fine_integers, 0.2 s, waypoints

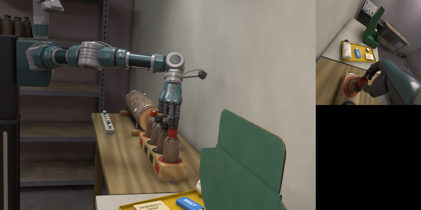R 546 -672 192, 0 0 -100, -32 -95 0, 15, tips 15 32 124, 24 61 125, 6 63 125, -10 40 66, -21 39 59. Base. Camera 201 -1799 489, 24 95 -20, 97 -23 7
54636,-67210,19194,-30994,5120,47,1519,1504,3172,12422,2380,6130,12526,635,6252,12485,-1012,4021,6604,-2145,3917,5932,0,0,0

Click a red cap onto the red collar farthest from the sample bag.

54674,-67195,19120,-30993,5104,45,1081,1520,3381,12330,2381,5810,12520,634,6007,12443,-1014,4025,6589,-2078,3938,5950,8,6,3
